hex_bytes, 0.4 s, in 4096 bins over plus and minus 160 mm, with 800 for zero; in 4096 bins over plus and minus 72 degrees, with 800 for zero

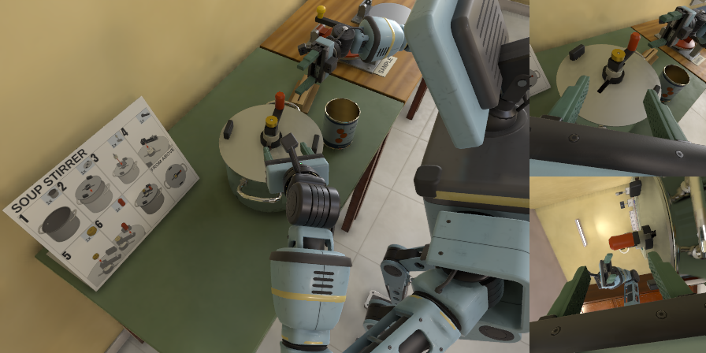R 98 666 816, -60 0 -80, 0 100 0, 72. L 44 610 517, -16 41 90, 98 0 18, 68. Base. Camera 906, 0 80 59, 100 0 0

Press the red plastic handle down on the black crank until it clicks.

8077E377980080080058B82380F7A77FD7E77F8628800800800
